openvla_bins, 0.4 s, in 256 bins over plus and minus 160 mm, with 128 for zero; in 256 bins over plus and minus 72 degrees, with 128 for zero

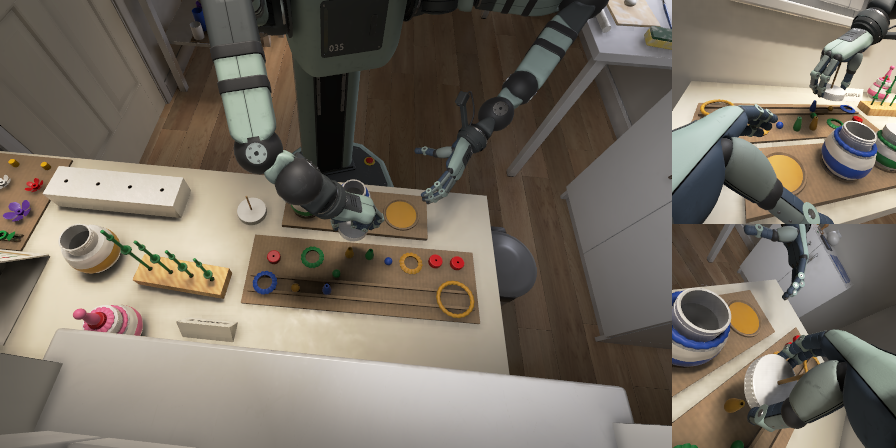R 35 0 684, -2 48 88, 99 -10 8, 55, tips 12 4 105, 20 71 105, 5 72 105, -8 36 47. L 184 -112 762, -87 24 43, -1 -88 47, 81, tips 12 21 97, 17 -100 97, 4 -101 99, -10 -101 96. Base. Camera 1478, 2 -47 -88

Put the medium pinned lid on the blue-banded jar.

129 85 144 129 114 102 127 128 128 128 128 128 128 128 128 128 128 128 128 82 151 134 127 108 133 255 128 128 128 128 128 128 128 128 128 128 128 128 128 128 128
